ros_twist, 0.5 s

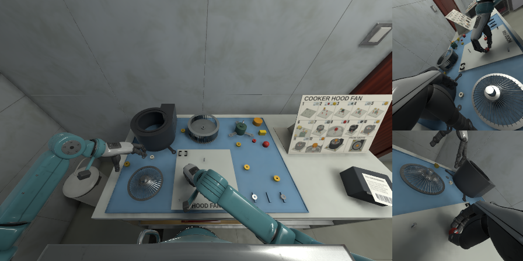R 339 19 837, 0 0 -100, 88 48 0, 11, tips 15 35 124, 24 60 125, 6 61 125. L 398 273 903, 0 0 -100, -62 78 0, 96, tips 15 12 123, 21 -106 124, 4 -106 125. Base. Head 0 49. Camera 132 0 1405, 66 0 -75, 0 -100 0

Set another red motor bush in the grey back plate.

right_twist: {linear: {x: 0.000, y: 0.000, z: -0.014}, angular: {x: 0.00, y: 0.00, z: 0.00}}
right_gripper: {position: 0.000}
right_thumb: {thumb_x: 0.000, thumb_y: -0.005, thumb_z: 0.002}
right_index: {index_x: 0.000, index_y: 0.003, index_z: 0.001}
right_middle: {middle_x: -0.001, middle_y: 0.002, middle_z: 0.001}
left_twist: {linear: {x: 0.000, y: 0.000, z: 0.000}, angular: {x: 0.00, y: 0.00, z: 0.00}}
left_gripper: {position: 0.096}
left_thumb: {thumb_x: 0.000, thumb_y: 0.000, thumb_z: 0.000}
left_index: {index_x: 0.000, index_y: 0.000, index_z: 0.000}
left_middle: {middle_x: 0.000, middle_y: 0.000, middle_z: 0.000}
cmd_vel: {linear: {x: 0.000, y: 0.000}, angular: {z: 0.000}}
head: {pan: 0.00, tilt: 0.00}
